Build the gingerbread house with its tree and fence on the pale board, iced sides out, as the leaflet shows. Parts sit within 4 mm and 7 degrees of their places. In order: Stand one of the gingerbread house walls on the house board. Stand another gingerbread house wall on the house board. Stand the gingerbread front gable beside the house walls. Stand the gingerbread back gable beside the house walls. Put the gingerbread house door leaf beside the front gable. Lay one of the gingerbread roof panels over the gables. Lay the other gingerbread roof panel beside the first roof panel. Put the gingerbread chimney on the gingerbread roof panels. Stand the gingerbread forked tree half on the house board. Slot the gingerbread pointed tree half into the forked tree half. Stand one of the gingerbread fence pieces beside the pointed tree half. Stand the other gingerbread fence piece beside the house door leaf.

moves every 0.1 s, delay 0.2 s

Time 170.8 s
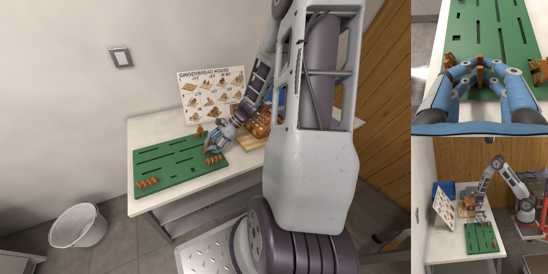C544 R509621353434571474463501593005t519490647i518511647m482510647r482490647e546492327

Rm500488494
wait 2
R500493500
R500486500500499500500
R500482500503494500500
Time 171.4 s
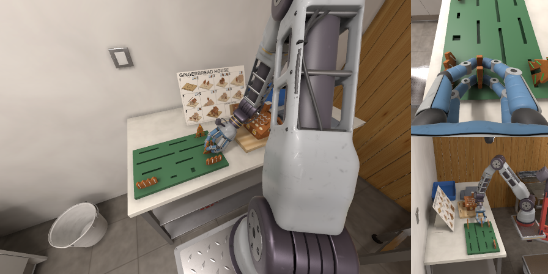C544 R509621353434571473463501593003t519491646i518510646m482510646r482491647e546492327

R500483501507489499500
R501483503510486499500
R503485506511484499500
R505488508512483498500
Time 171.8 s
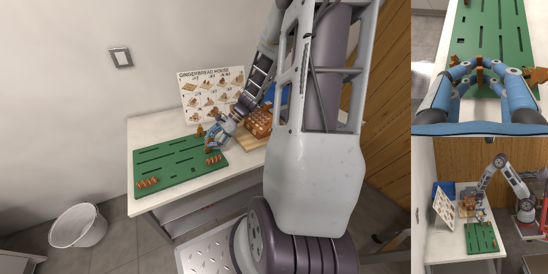C544 R509614353438573472454496589003t519491646i518510646m482510646r482491647e544488322

R505491509511483498500
R506492510511483498500
R507495511510482498500
R507495510509482498500
